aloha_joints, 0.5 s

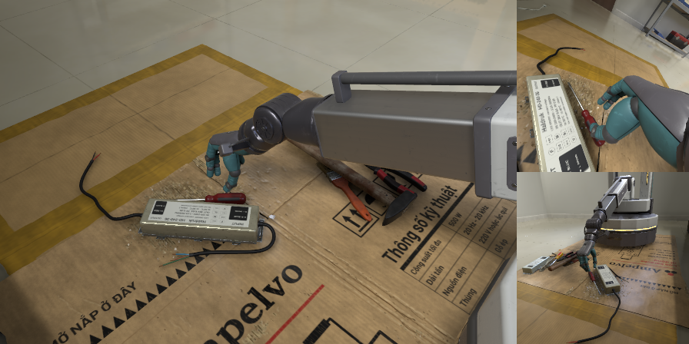R joints -2 69 189 3 -29 16, 797 55 78, 6 22 -97, 98 -21 1, 38, tips 15 20 122, 24 73 123, 6 72 123, -8 31 78, -19 32 71. Torso joints 10. Camera 325 434 655, 51 -53 -68, -72 -69 0
[-0.032, 1.201, 0.189, 0.057, -0.513, 0.281, 0.40, 0.015, 0.020, 0.122, 0.024, 0.073, 0.123, 0.006, 0.072, 0.123, -0.008, 0.031, 0.078, -0.019, 0.032, 0.071, 0.010]

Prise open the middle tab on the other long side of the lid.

[-0.092, 1.261, 0.231, -0.329, -0.941, 0.954, 0.31, 0.016, 0.024, 0.121, 0.023, 0.070, 0.123, 0.006, 0.070, 0.122, -0.009, 0.031, 0.078, -0.018, 0.032, 0.071, 0.010]
